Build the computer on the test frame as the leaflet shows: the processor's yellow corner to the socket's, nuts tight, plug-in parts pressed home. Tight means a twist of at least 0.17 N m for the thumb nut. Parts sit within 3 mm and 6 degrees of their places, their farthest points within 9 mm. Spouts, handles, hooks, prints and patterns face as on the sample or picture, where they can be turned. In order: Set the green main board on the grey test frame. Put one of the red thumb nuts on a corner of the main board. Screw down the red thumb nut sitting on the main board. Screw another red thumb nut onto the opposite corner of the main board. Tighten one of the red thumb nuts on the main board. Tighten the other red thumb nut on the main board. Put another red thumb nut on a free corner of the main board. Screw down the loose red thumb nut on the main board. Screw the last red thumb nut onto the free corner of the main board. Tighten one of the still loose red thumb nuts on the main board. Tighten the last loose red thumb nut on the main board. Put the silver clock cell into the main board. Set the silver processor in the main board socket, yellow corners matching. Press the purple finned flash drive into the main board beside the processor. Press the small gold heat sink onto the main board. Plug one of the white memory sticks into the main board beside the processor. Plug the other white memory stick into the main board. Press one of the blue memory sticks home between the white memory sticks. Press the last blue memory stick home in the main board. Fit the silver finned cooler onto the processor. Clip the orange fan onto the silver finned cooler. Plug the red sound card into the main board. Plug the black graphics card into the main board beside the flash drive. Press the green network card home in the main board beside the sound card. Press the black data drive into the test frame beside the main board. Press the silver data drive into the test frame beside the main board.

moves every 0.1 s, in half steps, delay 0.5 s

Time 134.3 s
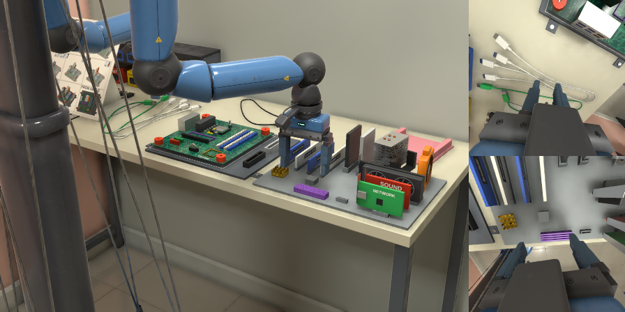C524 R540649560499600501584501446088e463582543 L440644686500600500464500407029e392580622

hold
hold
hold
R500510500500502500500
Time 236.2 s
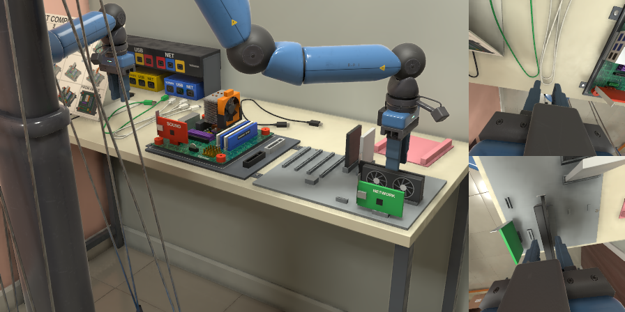C524 R586642552499600500557500582032e507573547 L416638662500600500582500442026e373581595

R498514499
R496526500503500499500
R498528499
R500522500
R500512500
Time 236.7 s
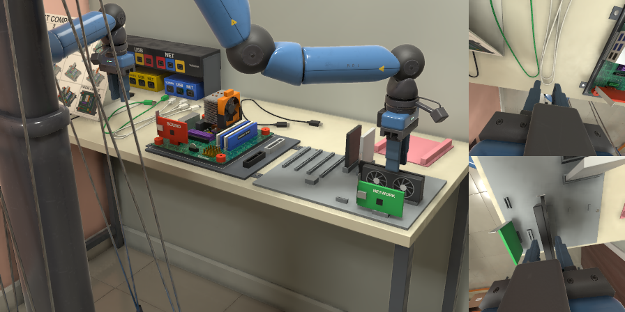C524 R586642552500600499557501582032e507573547 L416638662500600500582500442026e373581595

hold
hold
hold
R500500500500500500479
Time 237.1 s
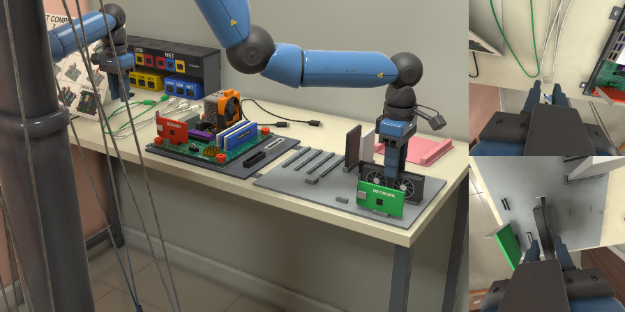C524 R586648552500600501557500582032e508573547 L416638662500600500582500442026e373581595

hold
hold
hold
hold
hold
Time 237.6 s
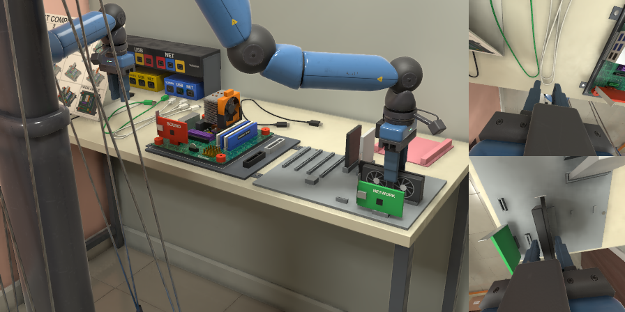C524 R586649552500600501557499582032e508573547 L416638662500600500582500442026e373581595

R500490500
R500472500
R489458507
R467450520
R441458538
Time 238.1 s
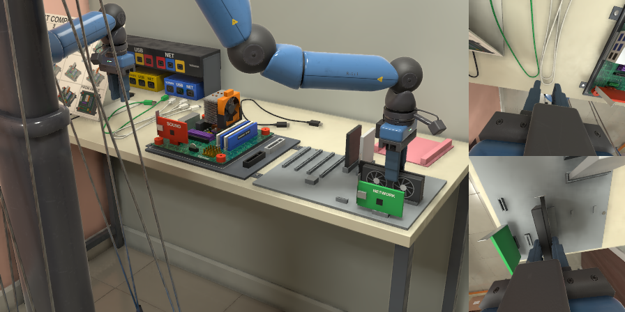C524 R586649552500600501557500582022e508573547 L416638662500600500582500442026e373581595

R416476558
R400490569
R396492572
R397492570
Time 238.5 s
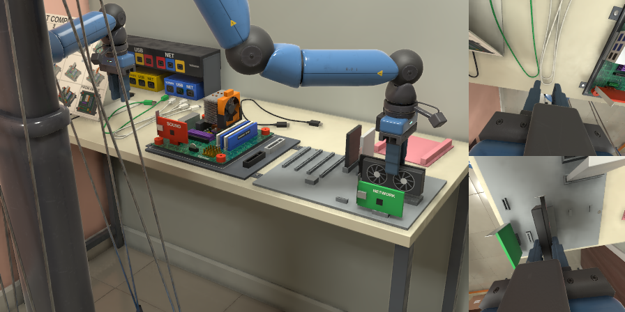C524 R584642553500600501557499582022e503575547 L417638662500600500582500442026e373581595

R399494571
R397494570
R397494570
R396494572
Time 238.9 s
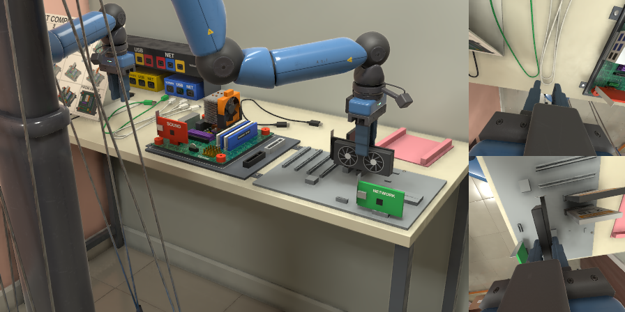C524 R565637566501600500557500582022e484580548 L416638662500600500582500442026e373581596

R396494572
R396494572
R398494573
R398494573
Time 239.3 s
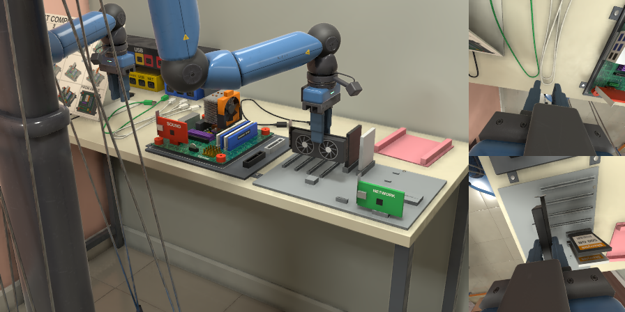C524 R542636582501600500557500582022e469582545 L416638662500600500582500442026e373581596

R396494572
R397492575
R397492575
R395492574
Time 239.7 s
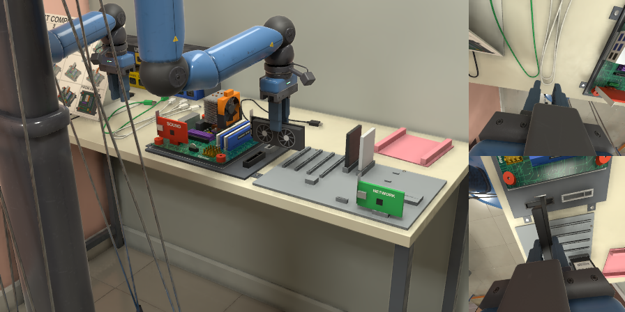C524 R519634598501600500557500582022e464582540 L416638662500600500582500442026e373581595

R395494574
R405502570
R418514559
R441528542
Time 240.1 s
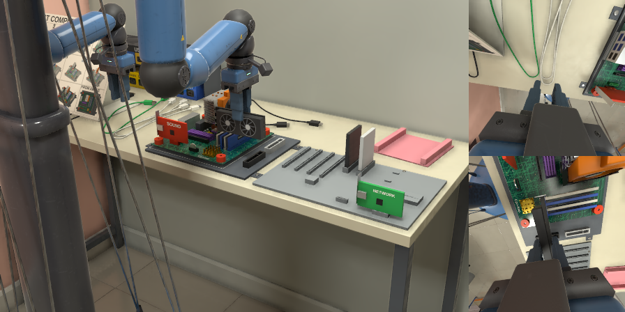C524 R497633613501600500557499582022e466582540 L416638662500600500582500442026e373581595

R468542523
R487540511
R497522505
R500508500
